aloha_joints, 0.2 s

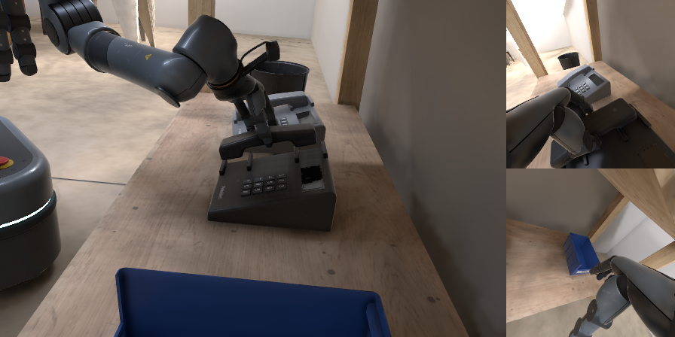R joints 87 36 -79 102 -126 80 -91, 500 71 283, 0 0 -100, 100 0 0, 96, tips 17 -13 122, 29 106 124, 6 107 125, -18 107 121. L joints 7 13 2 83 -31 -99 138, 474 495 99, 31 31 -90, 70 -71 0, 34, tips 17 -24 123, 26 -74 124, 6 -74 124, -15 -73 121. Torso joints 228. Camera 1009 -39 384, -66 62 -43, 66 75 7
[0.125, 0.229, 0.043, 1.448, -0.537, -1.734, 2.401, 0.35, 0.017, -0.024, 0.123, 0.026, -0.074, 0.124, 0.006, -0.074, 0.124, -0.015, -0.073, 0.121, 1.519, 0.620, -1.381, 1.773, -2.198, 1.403, -1.597, 1.00, 0.017, -0.013, 0.122, 0.029, 0.106, 0.124, 0.006, 0.107, 0.125, -0.018, 0.107, 0.121, 0.228]

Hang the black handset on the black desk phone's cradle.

[0.124, 0.229, 0.042, 1.449, -0.537, -1.733, 2.401, 0.20, 0.020, -0.058, 0.110, 0.024, -0.054, 0.119, 0.006, -0.064, 0.122, -0.014, -0.067, 0.119, 1.519, 0.620, -1.381, 1.774, -2.198, 1.403, -1.597, 1.00, 0.017, -0.013, 0.122, 0.029, 0.106, 0.124, 0.006, 0.107, 0.125, -0.018, 0.107, 0.121, 0.228]
